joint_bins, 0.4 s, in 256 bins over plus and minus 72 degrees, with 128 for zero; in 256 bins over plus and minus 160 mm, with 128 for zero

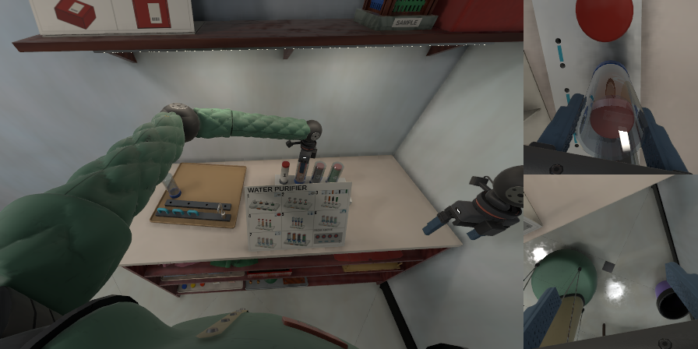R joints 102 99 -112 138 -100 84 -140, 438 -500 316, 0 0 -100, 0 -100 0, 110. L joints 80 12 -101 79 82 -75 145, 816 -122 164, 0 0 -100, 97 -24 0, 56. Torso joints 860. Base. Head 7 47. Camera 142 2 818, 67 8 -74, 12 -99 -1

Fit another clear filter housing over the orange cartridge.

128 128 128 128 128 128 128 255 127 127 128 127 127 129 127 97 128 128 128 128 128 128
